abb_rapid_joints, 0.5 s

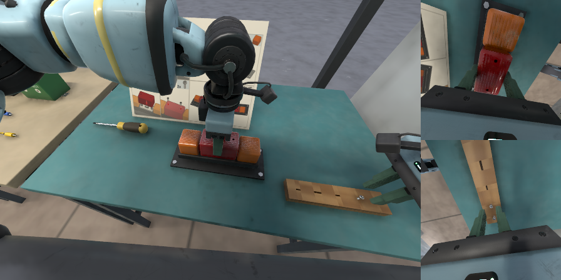R joints 144 81 -101 139 100 -94 -27, 343 -335 68, 1 0 -100, 100 -9 1, 23. L joints 139 13 -97 101 -74 84 -9, 447 -2 84, 1 1 -100, -100 9 -1, 55. Torso joints 330. Base. Head 4 52. Camera 213 5 383, 62 4 -79, 6 -100 0
T_ROB_R: MoveAbsJ [143.8,81.5,-100.5,139.0,99.5,-94.4,-27.1], vmax, fine, tool0;
T_ROB_R: g_MoveTo 23.0;
T_ROB_L: MoveAbsJ [139.4,13.2,-97.2,100.8,-74.5,84.3,-9.4], vmax, fine, tool0;
T_ROB_L: g_MoveTo 55.2;
Set_torso [330.0];
Set_base [0.0,0.0,0.0];
Set_head [3.6,52.0];

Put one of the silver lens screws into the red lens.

T_ROB_R: MoveAbsJ [142.8,81.7,-100.9,138.7,99.1,-93.6,-27.6], vmax, fine, tool0;
T_ROB_L: MoveAbsJ [139.1,13.5,-97.3,101.0,-74.5,84.2,-9.5], vmax, fine, tool0;
T_ROB_L: g_MoveTo 47.4;
Set_base [0.0,-0.1,0.0];
